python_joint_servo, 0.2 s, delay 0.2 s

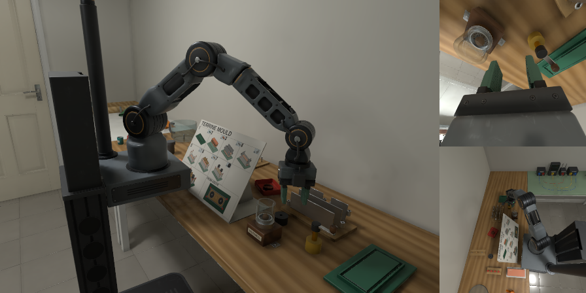R joints 56 43 86 0 50 69, 352 -434 977, 0 0 -100, 81 -58 0, 46. Torso joints 583. Base. Camera -201 -940 1364, 49 82 -31, 86 -51 2
arm.servo_j([0.979, 0.753, 1.507, 0.000, 0.880, 1.212])
arm.gripper.move(0.046)
torso.move(0.583)
base.move(0.000, 0.000, 0.000)

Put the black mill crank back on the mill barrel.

arm.servo_j([0.976, 0.957, 1.149, -0.005, 1.031, 0.584])
